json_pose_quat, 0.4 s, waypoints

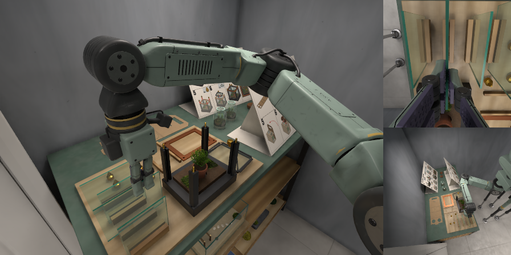R 591 208 137, 0 0 -100, 100 5 0, 2. Base. Camera 312 295 444, 66 -53 -53, -63 -77 -1
{"arm": {"position": [0.591, 0.208, 0.137], "rotation": [0.001, 0.688, 0.725, 0.001], "gripper": 0.002}, "base": [0.000, 0.000, 0.000]}

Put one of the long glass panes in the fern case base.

{"arm": {"position": [0.581, 0.174, 0.222], "rotation": [0.000, 0.689, 0.725, 0.001], "gripper": 0.000}}
